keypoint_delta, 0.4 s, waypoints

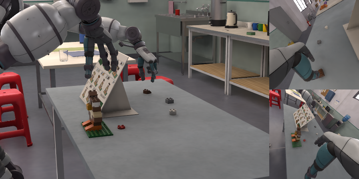R -122 260 1453, 1 100 0, 43 0 90, 119, tips 21 -14 152, 30 130 154, 6 130 155. L 61 468 2329, 1 100 1, -73 0 68, 27, tips 21 -25 153, 22 -91 154, 9 -54 92. Base. Camera 554, 0 22 98, 100 2 0

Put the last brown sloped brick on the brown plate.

R500500500t500500500i500500500m500500500 L507533524501501497490501499t500500500i500501500m500500500
